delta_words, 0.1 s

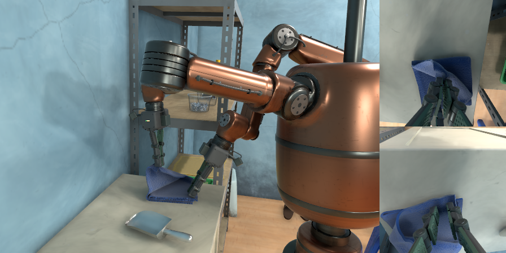R 30 464 957, -45 89 -3, 6 0 -100, 19. L -94 384 1013, 11 99 -8, 43 3 90, 4. Camera 1296, 1 24 97, 100 -4 0

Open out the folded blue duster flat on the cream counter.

R down 1 away 2 close 8 L right 0 open 2
